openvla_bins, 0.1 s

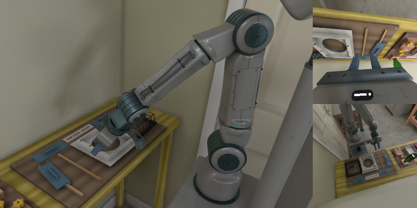R -190 145 790, -56 61 55, -35 43 -83, 31. Camera 646, 8 -88 -48

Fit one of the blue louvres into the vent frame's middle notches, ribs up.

111 134 129 127 137 134 72
